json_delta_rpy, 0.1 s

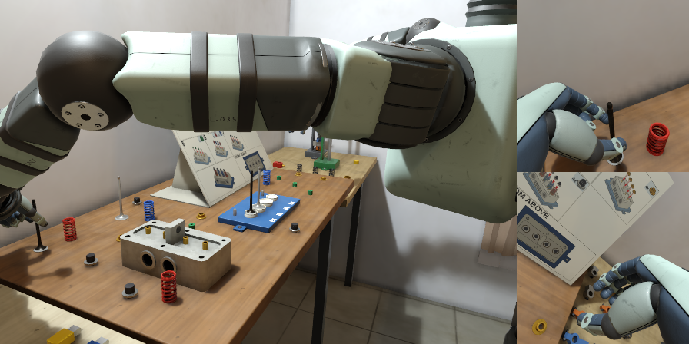R 677 -309 154, 0 1 -100, 98 18 0, 30, tips 13 18 105, 18 61 105, 3 61 105, -10 61 102. L 617 467 62, 27 -61 -74, -92 -40 0, 12, tips 13 -22 105, 13 -57 105, 5 -36 62, -8 -34 55. Base. Camera -137 584 350, 72 -64 -27, -66 -75 3

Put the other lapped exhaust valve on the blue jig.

{"left": {"position": {"x": -0.4, "y": 0.1, "z": 0.2}, "grip": 0.14, "thumb": {"thumb_x": 0.0, "thumb_y": -2.1, "thumb_z": 0.0}, "index": {"index_x": 0.3, "index_y": 2.3, "index_z": 0.0}}}
